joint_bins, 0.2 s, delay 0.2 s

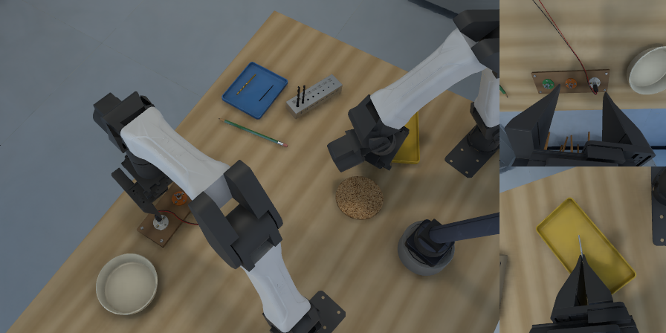R joints 62 17 120 67 108 -34, 214 -177 27, 9 -49 -87, -99 -16 -1, 2. L joints 0 23 79 77 89 -2, 395 297 110, 1 -1 -100, 4 100 -1, 75. Camera -19 452 1018, 35 -30 -89, -70 -71 -4

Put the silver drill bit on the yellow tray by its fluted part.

128 131 128 127 128 129 0 128 128 128 128 128 128 255
